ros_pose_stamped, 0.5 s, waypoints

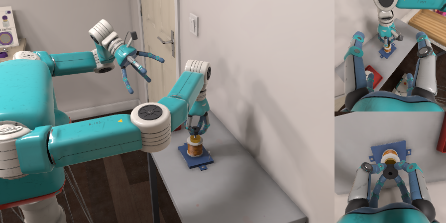R 564 -100 115, -2 2 -100, 83 56 0, 26, tips 0 -20 122, 20 0 123, 0 20 123, -19 0 123. L 438 27 286, 51 -63 -58, -28 -76 58, 126, tips 0 72 123, 73 0 123, 0 -72 123, -73 0 123. Base. Camera 211 -918 711, 26 82 -51, 95 -32 -4
right_pose: {position: {x: 0.5642, y: -0.0999, z: 0.1154}, orientation: {x: -0.466, y: -0.884, z: -0.007, w: 0.013}}
right_gripper: {position: 0.0264}
right_thumb: {thumb_x: 0.0000, thumb_y: -0.0197, thumb_z: 0.1223}
right_index: {index_x: 0.0204, index_y: 0.0000, index_z: 0.1227}
right_middle: {middle_x: 0.0000, middle_y: 0.0201, middle_z: 0.1227}
right_ring: {ring_x: -0.0195, ring_y: 0.0000, ring_z: 0.1229}
left_pose: {position: {x: 0.4376, y: 0.0270, z: 0.2856}, orientation: {x: 0.888, y: -0.041, z: 0.306, w: 0.342}}
left_gripper: {position: 0.1261}
left_thumb: {thumb_x: 0.0000, thumb_y: 0.0725, thumb_z: 0.1232}
left_index: {index_x: 0.0729, index_y: 0.0000, index_z: 0.1232}
left_middle: {middle_x: 0.0000, middle_y: -0.0725, middle_z: 0.1230}
left_ring: {ring_x: -0.0726, ring_y: 0.0000, ring_z: 0.1230}
base: {forward: 0.0000, left: 0.0000, turn_left: 0.000}

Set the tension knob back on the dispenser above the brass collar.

right_pose: {position: {x: 0.5642, y: -0.0999, z: 0.1054}, orientation: {x: -0.467, y: -0.884, z: -0.007, w: 0.013}}
right_gripper: {position: 0.0119}
right_thumb: {thumb_x: 0.0000, thumb_y: 0.0020, thumb_z: 0.1098}
right_index: {index_x: -0.0112, index_y: 0.0000, index_z: 0.1020}
right_middle: {middle_x: 0.0000, middle_y: -0.0122, middle_z: 0.1005}
right_ring: {ring_x: 0.0120, ring_y: 0.0000, ring_z: 0.1014}
left_pose: {position: {x: 0.4383, y: 0.0266, z: 0.2857}, orientation: {x: 0.888, y: -0.041, z: 0.306, w: 0.342}}
left_index: {index_x: 0.0723, index_y: 0.0000, index_z: 0.1233}
left_middle: {middle_x: 0.0000, middle_y: -0.0728, middle_z: 0.1229}
left_ring: {ring_x: -0.0723, ring_y: 0.0000, ring_z: 0.1231}
base: {forward: 0.0001, left: 0.0000, turn_left: 0.000}
